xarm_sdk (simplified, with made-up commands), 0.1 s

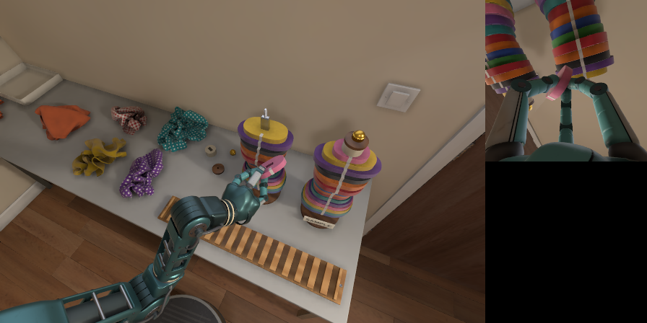R 575 -268 1149, 95 -17 -24, 30 64 71, 10, tips 0 -22 152, 8 4 151, -7 4 148. Base. Camera 246 -358 1692, 53 22 -82, 30 -95 -6
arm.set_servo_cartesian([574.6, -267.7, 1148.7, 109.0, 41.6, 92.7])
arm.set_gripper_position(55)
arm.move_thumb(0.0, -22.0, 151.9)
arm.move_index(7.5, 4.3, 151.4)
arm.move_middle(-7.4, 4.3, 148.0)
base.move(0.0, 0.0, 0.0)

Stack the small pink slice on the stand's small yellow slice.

arm.set_servo_cartesian([594.3, -258.9, 1184.2, 100.4, 35.9, 83.4])
arm.set_gripper_position(0)
arm.move_thumb(0.0, -6.1, 144.2)
arm.move_index(-5.5, -9.7, 140.4)
arm.move_middle(-4.4, 0.3, 146.0)
